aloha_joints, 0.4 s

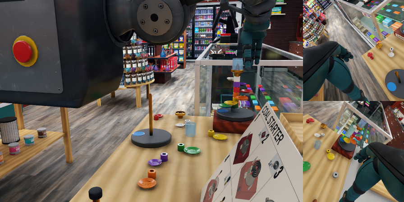R joints 18 138 -27 136 100 -25 36, 404 -398 339, 0 0 -100, 100 0 0, 96, tips 15 -12 123, 21 106 124, 4 106 125, -13 107 122. L joints 93 32 -73 109 62 -97 71, 530 59 409, 0 0 -100, -100 0 0, 96, tips 15 12 123, 21 -106 124, 4 -106 125, -13 -107 122. Torso joints 421. Base. Camera -434 -382 437, 92 31 -25, 31 -95 -2
[1.616, 0.563, -1.267, 1.905, 1.084, -1.689, 1.236, 1.00, 0.015, 0.012, 0.123, 0.021, -0.106, 0.124, 0.004, -0.106, 0.125, -0.013, -0.107, 0.122, 0.311, 2.403, -0.478, 2.367, 1.739, -0.433, 0.620, 1.00, 0.015, -0.012, 0.123, 0.021, 0.106, 0.124, 0.004, 0.106, 0.125, -0.013, 0.107, 0.122, 0.421, 0.000, 0.000, 0.000]

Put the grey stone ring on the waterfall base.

[1.616, 0.566, -1.266, 1.908, 1.085, -1.690, 1.234, 1.00, 0.015, 0.012, 0.123, 0.021, -0.106, 0.124, 0.004, -0.106, 0.125, -0.013, -0.107, 0.122, 0.309, 2.403, -0.475, 2.369, 1.738, -0.433, 0.625, 1.00, 0.015, -0.012, 0.123, 0.021, 0.106, 0.124, 0.004, 0.106, 0.125, -0.013, 0.107, 0.122, 0.421, 0.054, 0.004, -0.200]
